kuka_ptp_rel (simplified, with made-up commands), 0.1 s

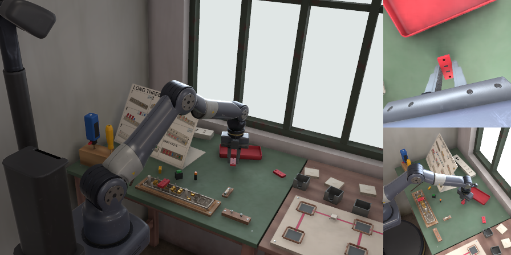R joints 18 59 50 0 71 -40, 637 -188 42, 0 0 -100, 37 -93 0, 23. Torso joints 484. Base. Camera -666 -685 882, 79 42 -45, 48 -87 3

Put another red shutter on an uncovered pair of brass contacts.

PTP_REL {A1 -0.21, A2 -3.70, A3 6.17, A4 -0.01, A5 -2.55, A6 1.77}
GRIP(18.9)
